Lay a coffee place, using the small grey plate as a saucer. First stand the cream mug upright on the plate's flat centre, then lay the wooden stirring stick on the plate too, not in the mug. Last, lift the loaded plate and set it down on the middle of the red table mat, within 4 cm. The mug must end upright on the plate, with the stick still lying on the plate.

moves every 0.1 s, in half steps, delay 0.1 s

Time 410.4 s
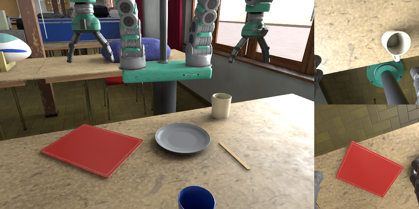C524 R440539440500600500600500506126t500425646i512574647m488574647e444448500 L596547469500600500400500494126t500575645i512426647m488426647e581446522

hold
L486512497500504500500
L466530492500508500500
L445550488500516500500
L428566488500526500500
L422574485500528500500
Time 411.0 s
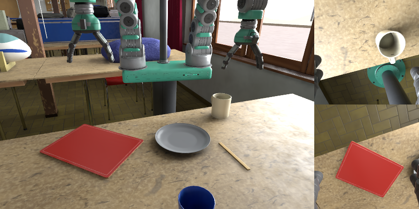C524 R440539440500600500600500506126t500425646i512574647m488574647e445448500 L587555467500600500400500503126t500575645i512426647m488426647e577449519

L426576484500528500500
L443572486499520501500
L463564492499512501500
L484540499
L494516500
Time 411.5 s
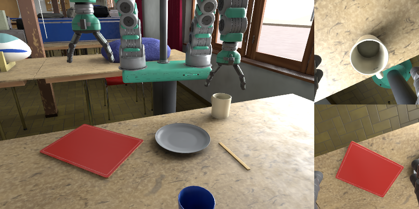C524 R440539440500600500600500506126t500425646i512574647m488574647e445448500 L572574463500600501402500522126t500575645i512426647m488426647e566461509

hold
hold
L501502499t500499500i500501500m500501500
L500520500t500494500i500506500m500506500
L500538500t500488500i500512500m500512500
L500550500t500489500i500511500m500511500
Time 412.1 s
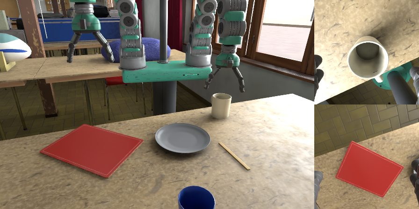C524 R440539440500600500600500506126t500425646i512574647m488574647e444448500 L571576463500600500402500522126t500573646i512428647m488428647e567462508

L500556500t500491500i500511500m500511500
L500552500t500493500i500511500m500511500
L499544501t500494500i500511500m500511500
L499534499t500494500i500511500m500511500
L500526500t500494500i500511500m500511500
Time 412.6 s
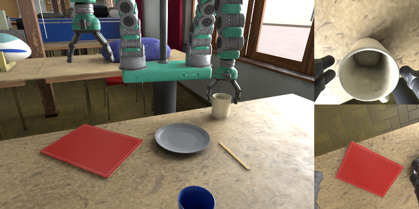C524 R440539440500600500600500506126t500425646i512574647m488574647e444448500 L571591464500600501402500522091t500557646i512448647m488448647e567471501

L500514503t500493500i500511500m500511500
Lt500492500i500511500m500511500
L500500500t500491500i500505500m500505500
Lt500495500i500499500m500499500
Lt500494500i500506499m500506499
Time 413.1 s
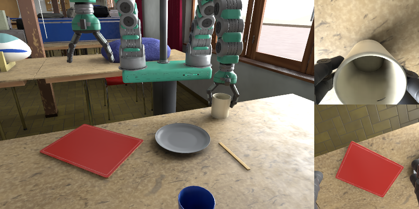C524 R440539440500600500600500506126t500425646i512574647m488574647e444448500 L571593463500600500402500522072t500549646i512460647m488459647e567473501

Lt500484499i500515498m500515498
Lt500476497i500521496m500521496
hold
L499498501t500474496i500522496m500522496
L499482499
L493464493
L477456475
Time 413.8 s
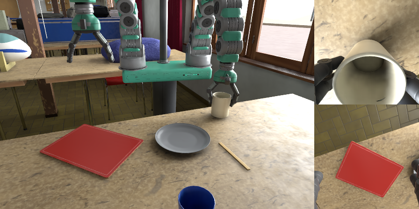C524 R440539440500600500600500506126t500425646i512574647m488574647e445448500 L571590463500600500402500522069t500547646i512462647m488460647e566470502

L459456454
L440466435
L429480424
L423490419i500517497m500523496
L422492417
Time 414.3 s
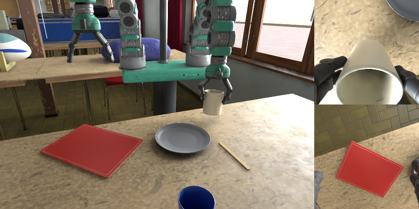C524 R440539440500600500600500506126t500425646i512574647m488574647e445448500 L557583448500600501402500522068t500547646i512464646m488460647e557471497

L420494419
L420496416
L422498417
L422500420
L431504427e468558447
